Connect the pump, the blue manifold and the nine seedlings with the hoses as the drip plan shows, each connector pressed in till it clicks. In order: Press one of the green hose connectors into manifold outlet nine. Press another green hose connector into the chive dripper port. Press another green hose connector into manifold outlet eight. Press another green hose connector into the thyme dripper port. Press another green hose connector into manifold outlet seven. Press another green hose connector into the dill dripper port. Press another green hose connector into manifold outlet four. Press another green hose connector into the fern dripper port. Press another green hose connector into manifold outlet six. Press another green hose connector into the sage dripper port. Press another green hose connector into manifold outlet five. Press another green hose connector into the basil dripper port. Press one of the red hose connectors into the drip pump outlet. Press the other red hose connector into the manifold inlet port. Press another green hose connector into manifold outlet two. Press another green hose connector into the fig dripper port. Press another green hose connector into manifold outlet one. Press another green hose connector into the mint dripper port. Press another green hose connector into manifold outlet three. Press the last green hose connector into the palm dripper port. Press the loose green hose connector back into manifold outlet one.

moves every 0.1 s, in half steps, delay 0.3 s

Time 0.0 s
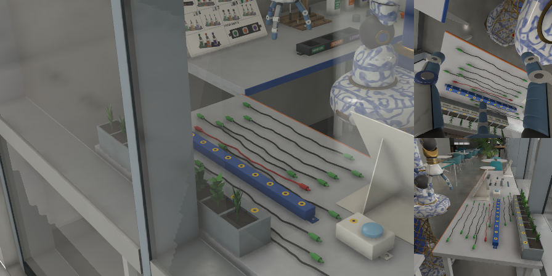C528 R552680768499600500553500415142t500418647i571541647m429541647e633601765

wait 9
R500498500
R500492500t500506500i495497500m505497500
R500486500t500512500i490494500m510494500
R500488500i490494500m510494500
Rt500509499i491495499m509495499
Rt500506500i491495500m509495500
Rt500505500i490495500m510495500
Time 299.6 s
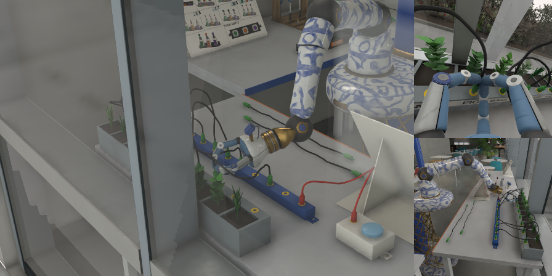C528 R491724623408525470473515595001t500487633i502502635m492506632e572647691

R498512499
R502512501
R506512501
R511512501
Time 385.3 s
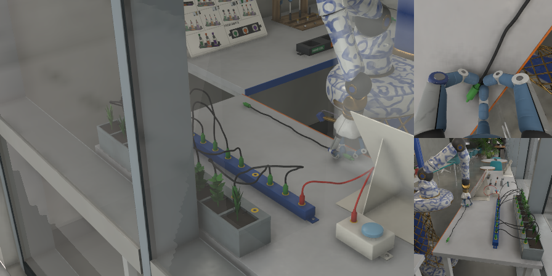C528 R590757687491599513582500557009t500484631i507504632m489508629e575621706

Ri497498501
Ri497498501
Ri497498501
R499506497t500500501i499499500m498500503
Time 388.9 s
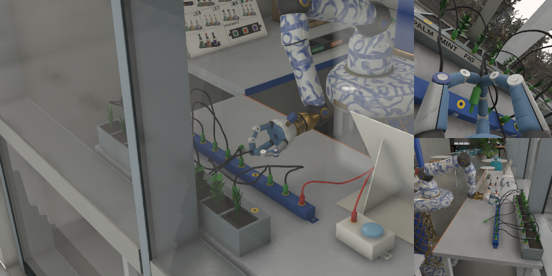C528 R518729651418513444442490581002t500486633i503501634m492504634e554643713

hold
Rt500506496i491496493m507495494
Rt500507495i490495492m509494493
Rt500508495
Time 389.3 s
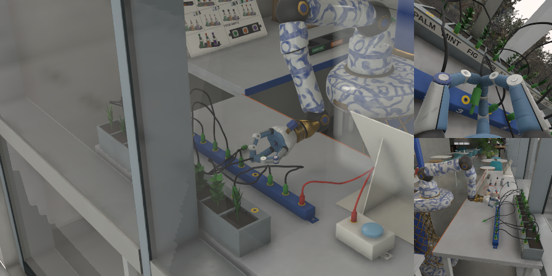C528 R518733651418513444442490581000t500487633i502501633m493505633e553649711

hold
hold
Rm509494492
R498492499
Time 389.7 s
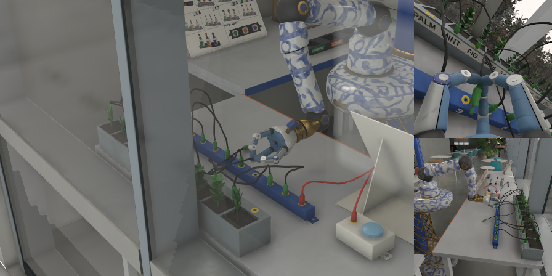C528 R518733651419514444442490581000t500488633i503501633m493504633e553648711

R497480497
R502460501
R512438512502500501500
R527424528506502496500
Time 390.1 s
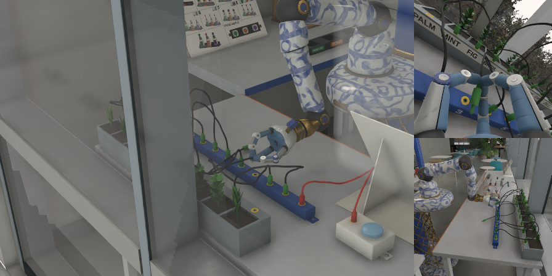C528 R517732651419514444442490581000t500488633i503501633m493505633e553648711

R540424543512504488500i489494491
R551438548518508471500t500509494i488493490m511493491
R557458544522514448500t500510494i487493489m511492490
R565480536517520431500t500510493i486493488m512492489
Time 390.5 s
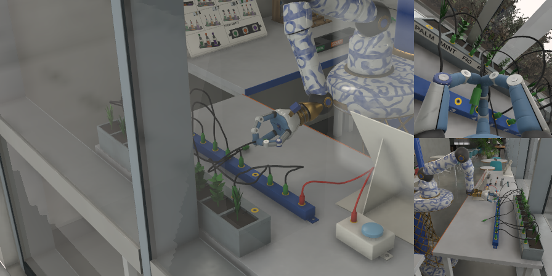C528 R521719654419517445443489581000t500488633i503501633m493505633e556636715

R572500535507528422500e576408564
R577518533503536422500e561438544
R579532530501542426500e545462523
R578544523505546432500e522486501
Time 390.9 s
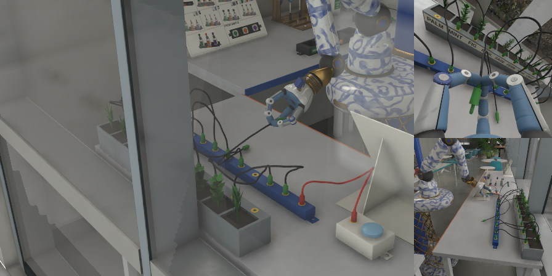C528 R533713663427552456449500586000t500488633i503501633m494505633e570611727

R575556515509548438500e493510486
R570566506513552442500e465534471
R564572499517554448500e445556457
R561578497517554457500e441570446
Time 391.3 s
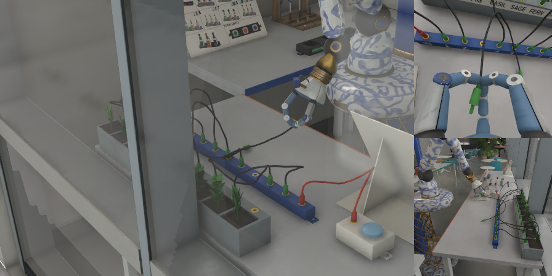C528 R550721669451584476481517597000t500488633i503501633m493504633e579602733

R558582498516552470500e451576440
R554582503511544481500e469568439
R547582508504532491500
R536568512502518496500
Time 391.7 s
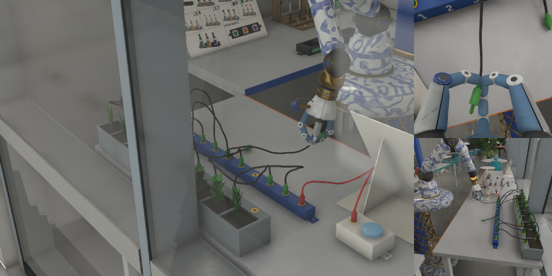C528 R564737670477597500523506597000t500488633i503501633m494504633e570612724

R525548514
R512526512t500508494i488494490m510494491
Rt500500498i500501496m500499496
Rt500490499i514509499m488506499
